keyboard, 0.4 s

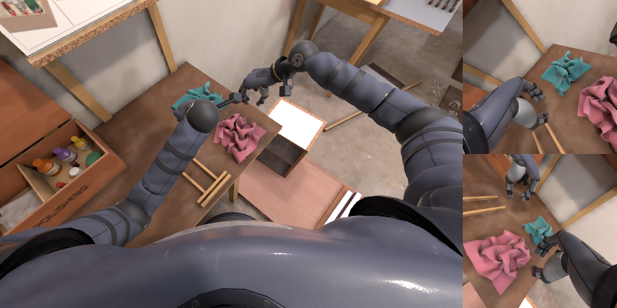R 75 535 445, -2 100 1, -95 -2 30, 26, tips 15 26 124, 24 67 125, 6 67 125, -10 40 66, -21 39 60. L -114 537 353, -4 100 5, 55 6 -83, 27, tips 15 -25 124, 23 -67 126, 6 -67 125, -10 -41 66, -21 -39 59. Base. Head -6 66. Camera 692, 0 91 41, 100 0 0

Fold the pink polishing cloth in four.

R> a23 f33 w29 q8 x13 thumb 0 5 0 index 0 -6 0 middle 0 -7 1 L> d19 f40 w6 k1 q2 l1 x12 thumb 0 -4 0 index 0 9 -1 middle 0 7 0
